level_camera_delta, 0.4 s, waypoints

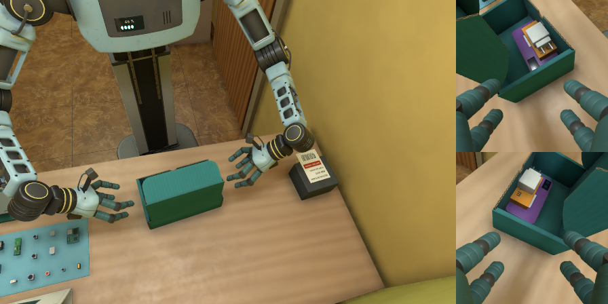R -217 794 295, 65 70 30, 64 -30 -71, 64, tips 18 -40 131, 19 40 131, -19 40 131, -19 -40 131. L 109 794 403, -70 70 -15, 9 30 95, 64, tips 19 40 131, 19 -40 131, -19 -41 131, -19 40 131. Base. Camera 915, 9 86 51, 99 -11 0

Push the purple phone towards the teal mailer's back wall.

R482503534464465521499t500501500i500501500m500501500r500500500 L495503538484535461499t500500500i500500500m500500500r500500500 B500500500
